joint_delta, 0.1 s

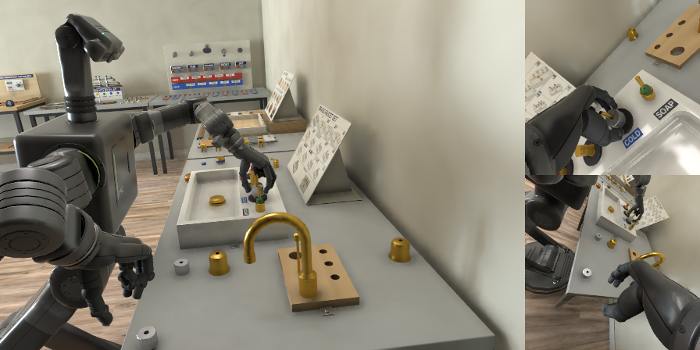R joints 103 125 -78 124 131 -92 -62, 177 -422 178, 1 1 -100, 39 92 1, 42, tips 15 18 124, 24 76 125, 6 76 125, -10 40 66, -22 39 60. L joints 99 55 -92 133 58 -75 71, 421 155 110, -1 0 -100, -98 20 1, 39, tips 15 -19 125, 24 -74 126, 6 -74 125, -10 -40 66, -21 -39 59. Torso joints 239. Base. Camera 361 -895 519, 7 94 -33, 99 -10 -6

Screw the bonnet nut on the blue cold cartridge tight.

R500500500500500500500499t500500500i500499500m500500500r500500500l500500500 L492402510490483290789495t500497500i500505500m500503500r500500500l500500500 B500500500
